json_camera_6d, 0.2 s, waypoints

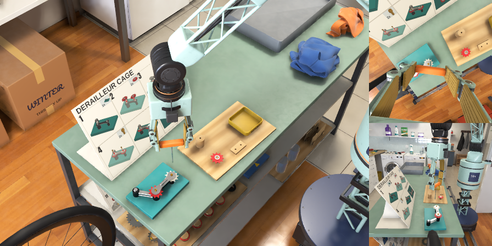R -41 59 1466, 1 63 78, 99 -12 9, 78. Camera 1385, 1 -64 -77
{"arm": {"position": [-0.041, 0.059, 1.466], "rotation": [-0.143, -0.768, 0.624, 0.990, -0.115, 0.086], "gripper": 0.078}}

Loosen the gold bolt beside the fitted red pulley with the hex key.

{"arm": {"position": [-0.070, 0.095, 1.440], "rotation": [0.031, -0.764, 0.644, 0.999, 0.030, -0.012], "gripper": 0.060}}
